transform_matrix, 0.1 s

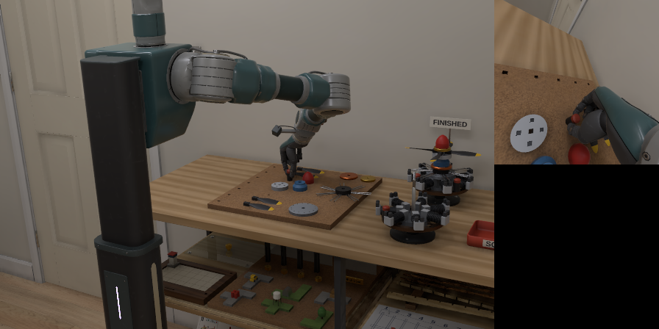R 632 -59 44, -2 0 -100, 58 81 -1, 7, tips 16 30 124, 16 62 125, 6 43 74, -10 41 66, -22 39 60. Base. Camera -1105 -952 695, 82 49 -30, 50 -86 -5
matrix: -0.814 0.581 -0.018 0.632 0.581 0.814 0.002 -0.059 0.016 -0.008 -1.000 0.044; gripper: 0.007; thumb: 0.016 0.030 0.124; index: 0.016 0.062 0.125; middle: 0.006 0.043 0.074; ring: -0.010 0.041 0.066; little: -0.022 0.039 0.060
base: 0.000 0.000 0.000

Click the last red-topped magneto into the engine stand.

gripper: 0.002; thumb: 0.015 0.033 0.124; index: 0.016 0.058 0.125; little: -0.021 0.039 0.060
